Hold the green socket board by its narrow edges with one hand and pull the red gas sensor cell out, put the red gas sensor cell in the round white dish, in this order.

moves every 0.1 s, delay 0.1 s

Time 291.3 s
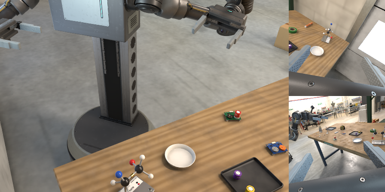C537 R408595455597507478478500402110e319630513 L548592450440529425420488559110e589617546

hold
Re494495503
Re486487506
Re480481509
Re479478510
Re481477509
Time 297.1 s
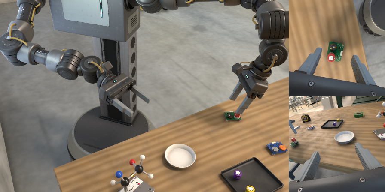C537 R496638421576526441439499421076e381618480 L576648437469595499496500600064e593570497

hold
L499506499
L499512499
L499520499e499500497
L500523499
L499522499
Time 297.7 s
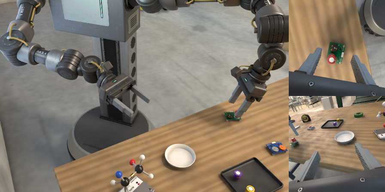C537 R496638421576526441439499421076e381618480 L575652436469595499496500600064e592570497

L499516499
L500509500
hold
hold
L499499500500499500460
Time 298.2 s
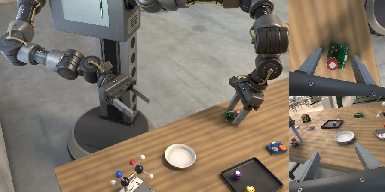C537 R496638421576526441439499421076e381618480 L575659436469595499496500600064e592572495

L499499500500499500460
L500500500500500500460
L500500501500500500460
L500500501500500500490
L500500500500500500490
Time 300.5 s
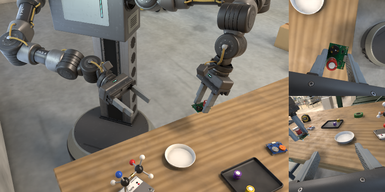C537 R496638421576526441439499421076e381618480 L543642426471595487459500591039e590572490

L486498496500495500500e498521490
L488498497500495500500e497510492
L487498497500495500500
L478497494500493500500
L466495490499489500500
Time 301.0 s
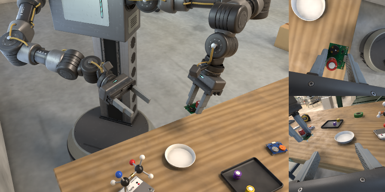C537 R496638421576526441439499421076e381618480 L537641424472595485451500587039e589576486

L458495488500487500500
L452494486500484501500
L447493486499482501500
L445493489499482501500
L446494494499485501500
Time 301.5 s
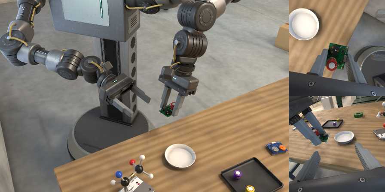C537 R496638421576526441439499421076e381618480 L514639418478595478430500571039e576552473

L453496505500490501500
L461497514500494501500
L472498517
L481498515
L490499509
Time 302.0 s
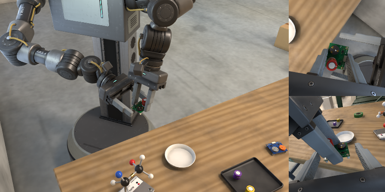C537 R496638421576526441439499421076e381618480 L494638422480595475421500562039e558541461

L496500503
hold
hold
hold
R499500500500500500460
R499500500500500500460
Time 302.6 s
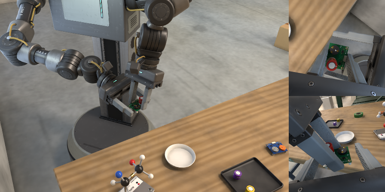C537 R496638421576526441439499421076e381618480 L493638423480595475421499562039e556540460

R500500500500500500460
R500499500500500500460
R500500500500500500460
R499499500500500500490
R499500500500500500490
R500500500500500500490
hold
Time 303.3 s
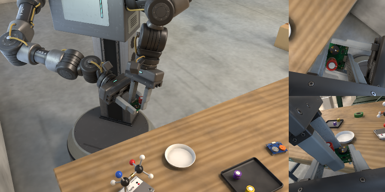C537 R496638421576526441439499421049e381618480 L493638423480595475421499562039e556540460

hold
hold
R499499500
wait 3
L500500501500500500513
hold
hold
L500500500
L500499500
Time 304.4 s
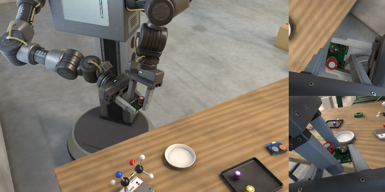C537 R496638421576526441439499421049e381618480 L493638423480595475421499562052e556540460

L502494500500500499500
L504489501501500498500
L507489503503501498500
L509493504503501497500
L507498503502500498500
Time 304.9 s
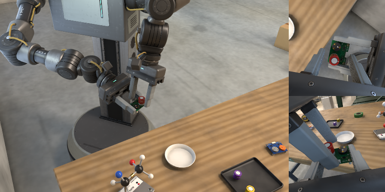C537 R496638421576526441439499421049e381618480 L495634424482596478422499562052e556537462

L503499501501500499500
R500500500 L500500500
L500500500500500500460
L500500500500500500460
L500500500500500500460
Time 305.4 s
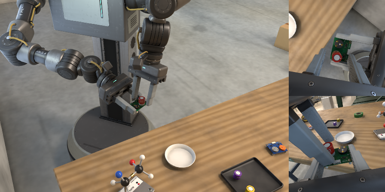C537 R496638421576526441439499421049e381618480 L496634424483596479422500562041e557537462

L500500500500500500467
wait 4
L499499500
L499497500
L499495500
L500494500
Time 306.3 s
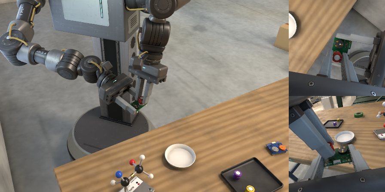C537 R496637421576526441439499421049e381618480 L496634424483596479422500562018e557537462

R500502500500500500500 L500493500
L500491500
L499488500
L500488501
L500493501
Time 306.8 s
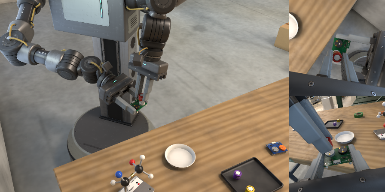C537 R496638421576526441439500421049e381618480 L496630424483596479422500562018e557535464

hold
hold
L506500494
L514500487
L526503476500497500500
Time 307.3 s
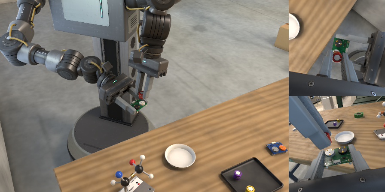C537 R496638421576526441439500421049e381618480 L497629423483596479422500562018e558534465

L534507466500494500500
L536513459500489499500
L534518457500485499500
L531521457500482499500
L528523458499480499500
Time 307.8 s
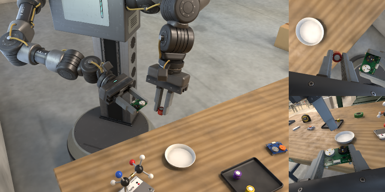C537 R496638421576526441439500421049e381618480 L512633407486597478414499551018e561540464

L527526460499480499500e490519480
L524528464499482499500
L516526477500488499500
L507521490500494499500
L501512498499498500500
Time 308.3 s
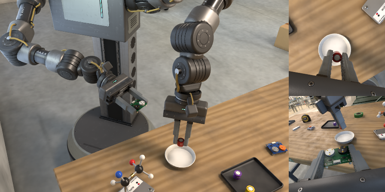C537 R496638421576526441439500421049e381618480 L525646389494597475403500524018e556549454

L499504500
hold
hold
hold
hold
hold
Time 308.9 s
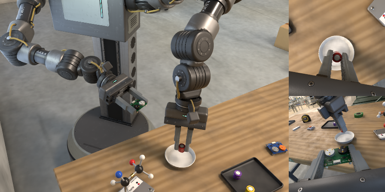C537 R496638421576526441439500421049e381618480 L525649389495597475403500522018e556551453

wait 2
L499505500
L499511501
L499516501
L500518500
L500514500
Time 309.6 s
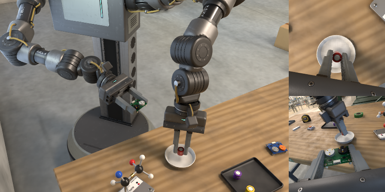C537 R496638421576526441439500421049e381618480 L525654389495597475403501522018e556553452

L500508500500500500517
hold
hold
hold
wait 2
L500491500
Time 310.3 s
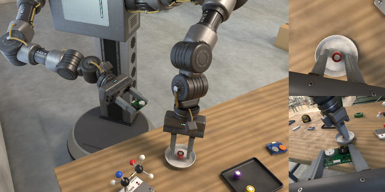C537 R496638421576526441439500421049e381618480 L525657389495597475403500522035e555555451

L499481501500500500522
L494466507500503501500
L489458515499508501500
L482462524498513501500
L476472531498517501500e516488520
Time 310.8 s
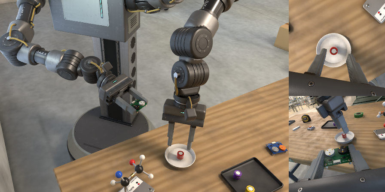C537 R496638421576526441439500421049e381618480 L523646391493596474404500527051e557548456

L473479535498520501500
L472481536498520502500
L470483537498518502500
L466486537499514501500
L464492535500509501500
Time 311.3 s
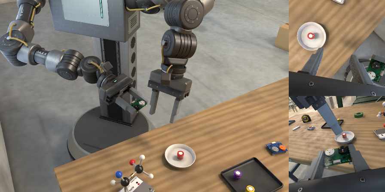C537 R496638421576526441439500421049e381618480 L510634408482595474416499555057e564543465

L464498531
L469505525500502500500
L476511520500501500500
L486514512
L494515505
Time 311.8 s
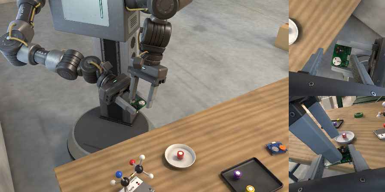C537 R496638421576526441439500421049e381618480 L494634422480595475422500562057e557538462

L499510500
hold
hold
L500499501500500500460
L500500501500500500460
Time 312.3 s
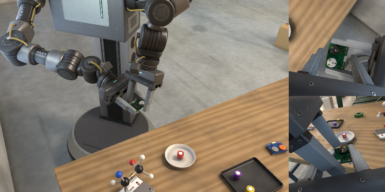C537 R496638421576526441439500421049e381618480 L493638423479595475421499562057e556539460

L500500500500500500460
L500500500500500500460
L500500500500500500460
hold
hold
hold
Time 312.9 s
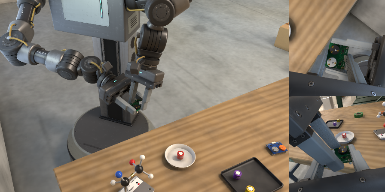C537 R496638421576526441439500421049e381618480 L493638423479595475421499562039e556539460

hold
R500499501500500500527
hold
hold
R499500500
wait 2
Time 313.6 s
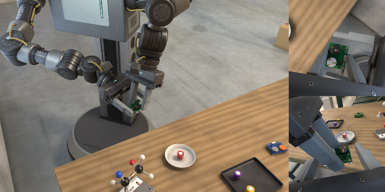C537 R496638421576526441439500421076e381618480 L493638423479595475421499562039e556540460

L500499500
R496499503 L505499496
R491497507 L513500490
R484495512 L528501486500503500500
R480493516 L541502486500506500500
R479492518 L550503495500510500500
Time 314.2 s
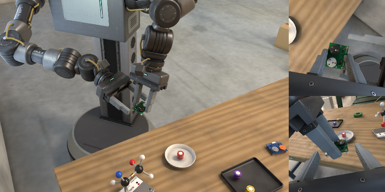C537 R493637423576526441439500421076e377619480 L498638420479595475422499563039e560542462

R480492518 L553504505500514500500e546534533
R483493514 L554506512500517499500e545539536
R487495510 L551506513500517499500e540544535
R493498505 L542506511500514499500e528539527
L532504509500511499500e520539519
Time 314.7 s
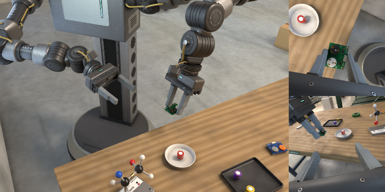C537 R483633431576526441439500421076e366618481 L524640422474595481439499580039e582559479

L527503507500509498500e514543512
L525503507500508499500e510552507
L519503505501508499500e505518506
L517502505501507499500e502471511
R499499501 L519501506500505498500e501454515
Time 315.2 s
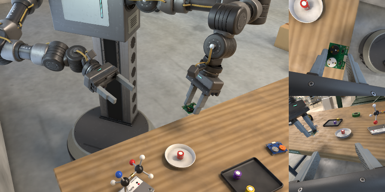C537 R483633431576526441439500421076e365618481 L537642425470594486454499589039e589580486

L517499505499504500500e501469514
L516500504499504500500
L517502504500505500500
L517502504500505500500
L525502507500508500500
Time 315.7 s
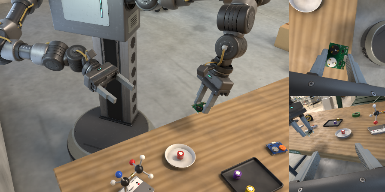C537 R483633431576526441439500421076e365618481 L545643428471595488462500592039e590565492

L539504511500513500500
L551505513500517500500
L555506513500518500500
L548513512500515499500
L537523510500512499500
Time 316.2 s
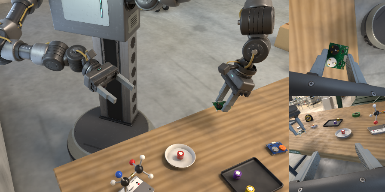C537 R483633431576526441439500421076e365618481 L565645433468595495483500599039e589557496

L521529506500507499500
L509530503
L501523501
L499513500
L499505500
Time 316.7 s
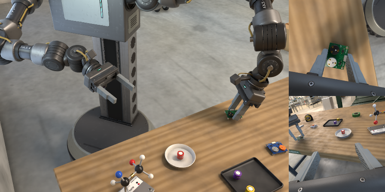C537 R483633431576526441439500421076e365618481 L575658436469595499495499600039e590562493

hold
hold
L500500500500501500519
hold
hold
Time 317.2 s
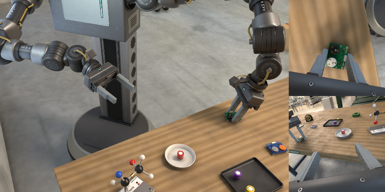C537 R483633431576526441439500421076e365618481 L575659436469595499495500600040e590563493

hold
L500499500
L500495500
L500489500
L501478500
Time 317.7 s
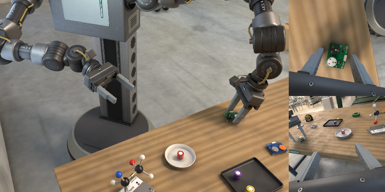C537 R483633431576526441439500421076e365618481 L575658436469595499495500600058e590562493

L504466501
L508458501
L511457501e494477506
L510465500
L507477500
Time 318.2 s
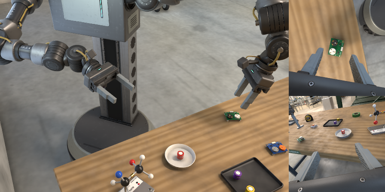C537 R482633431576526441439500421076e365618481 L579641436469595499495500600058e587552496

L504488500
hold
hold
hold
hold
